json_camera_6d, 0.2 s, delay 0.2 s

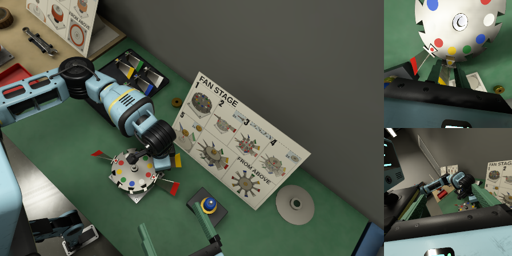R -39 177 538, -44 -79 43, 83 -18 52, 110. L -105 116 922, -8 45 89, -23 -88 42, 31. Base. Camera 1828, 9 -45 -89
{"right": {"position": [-0.039, 0.177, 0.538], "rotation": [0.334, -0.588, -0.737, 0.832, -0.184, 0.524], "gripper": 0.110}, "left": {"position": [-0.105, 0.116, 0.922], "rotation": [-0.971, 0.166, -0.173, -0.225, -0.880, 0.418], "gripper": 0.031}, "base": [0.000, 0.000, 0.000]}

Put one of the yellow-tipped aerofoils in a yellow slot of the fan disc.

{"right": {"position": [-0.039, 0.178, 0.538], "rotation": [0.334, -0.588, -0.737, 0.832, -0.184, 0.524], "gripper": 0.110}, "left": {"position": [-0.106, 0.121, 0.932], "rotation": [-0.971, 0.167, -0.173, -0.226, -0.880, 0.418], "gripper": 0.000}, "base": [0.000, 0.000, 0.000]}
